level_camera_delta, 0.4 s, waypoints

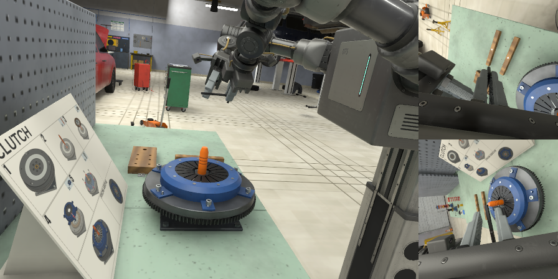R 9 107 848, -25 58 -77, -15 76 63, 24. L 74 115 853, -14 77 63, 18 64 -75, 5. Base. Camera 406, 3 29 96, 99 -12 0

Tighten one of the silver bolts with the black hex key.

R508478577 L501503497499498498495 B500500500
